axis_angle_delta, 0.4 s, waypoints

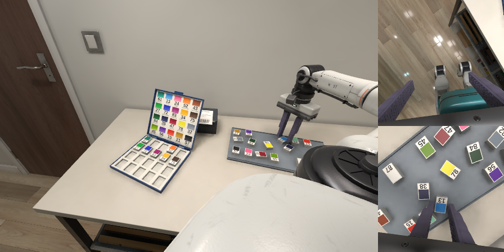R 113 -756 36, 0 0 -100, 90 -43 0, 33. L 288 100 318, 0 0 -100, 0 -100 0, 128. Base. Head -55 35. Camera 120 -72 477, 47 -67 -57, -82 -57 0

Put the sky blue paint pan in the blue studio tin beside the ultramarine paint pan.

right position: 0.0 0.0 -0.6; rotation: 0.11 0.11 -0.99 0.5; gripper: 2.2
left position: 0.0 0.0 0.0
head: 0.1 0.0
